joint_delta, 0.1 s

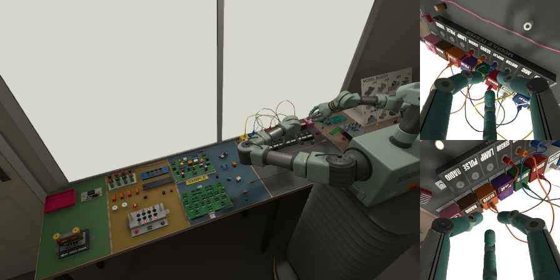R joints 76 47 -83 109 77 -70 50, 592 -163 158, 53 29 -80, 62 51 60, 26, tips 0 -21 147, 19 11 147, -18 10 147. L joints 69 37 -80 120 72 -83 65, 519 62 140, 47 -35 -81, -58 56 -59, 26, tips 0 21 146, 19 -10 146, -19 -11 146. Torso joints 428. Base. Camera -344 837 1099, 70 -25 -67, -35 -94 -2

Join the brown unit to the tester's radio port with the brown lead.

R555471450515597401483501t500500500i501501500m500500500 L559523465500629446438501t500500500i500500500m500500500 B500500500
